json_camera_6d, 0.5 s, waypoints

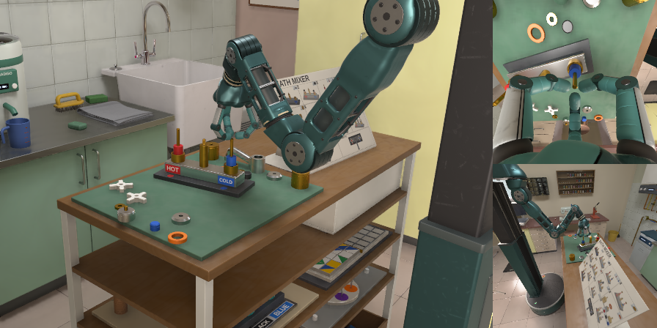R -36 -62 1363, -4 93 36, 31 35 -88, 14, tips 0 -16 135, 13 8 134, -13 8 134. Base. Camera 568, 4 -94 -35
{"arm": {"position": [-0.036, -0.062, 1.363], "rotation": [0.949, -0.080, 0.304, 0.313, 0.350, -0.883], "gripper": 0.014, "thumb": [0.000, -0.016, 0.135], "index": [0.013, 0.008, 0.134], "middle": [-0.013, 0.008, 0.134]}, "base": [0.000, 0.000, 0.000]}

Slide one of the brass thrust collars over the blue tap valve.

{"arm": {"position": [-0.023, -0.069, 1.430], "rotation": [0.949, -0.082, 0.303, 0.313, 0.346, -0.885], "gripper": 0.036, "thumb": [0.000, -0.026, 0.136], "index": [0.022, 0.013, 0.136], "middle": [-0.022, 0.013, 0.136]}, "base": [0.000, 0.000, 0.000]}
